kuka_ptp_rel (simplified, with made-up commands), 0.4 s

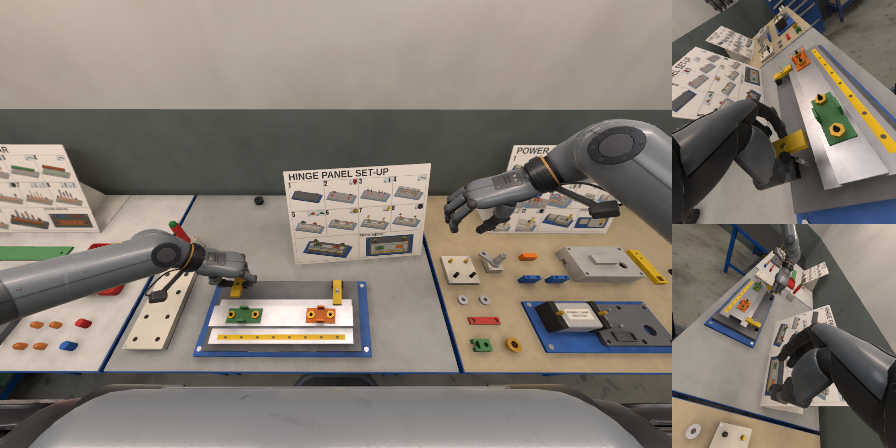R joints -4 79 15 127 114 -79 -44, 418 -285 281, 0 1 -100, 18 98 0, 38, tips 17 20 123, 26 74 125, 6 74 124, -15 73 121. L joints 2 94 -32 131 103 -37 -53, 370 260 89, 1 1 -100, -22 98 1, 9, tips 17 -28 107, 25 -62 109, 6 -45 64, -14 -43 56. Torso joints 767. Base. Head 0 52. Camera 126 0 665, 61 0 -79, 0 -100 0

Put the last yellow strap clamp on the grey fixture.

R: PTP_REL {A1 0.12, A2 0.03, A3 -0.13, A4 -0.04, A5 0.00, A6 0.02, A7 0.02}
R: GRIP(37.4)
L: PTP_REL {A1 -2.44, A2 1.02, A3 1.08, A4 -1.80, A5 4.52, A6 0.73, A7 -5.80}
L: GRIP(0.0)
